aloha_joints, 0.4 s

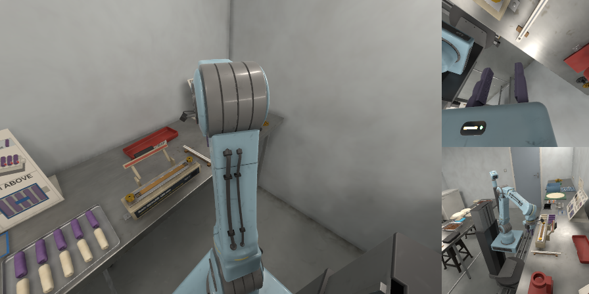R joints 30 9 -6 104 -22 80 72, 398 -239 179, 1 0 -100, 75 -66 1, 40. Torso joints 400. Base. Camera -2 121 550, 53 -58 -62, -74 -68 0
[0.521, 0.150, -0.106, 1.808, -0.379, 1.392, 1.259, 0.56, 0.400, 0.000, 0.000, 0.000]

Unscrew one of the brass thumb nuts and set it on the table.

[0.387, 0.178, -0.154, 1.866, -0.328, 1.289, 2.048, 0.56, 0.400, 0.000, 0.000, 0.000]
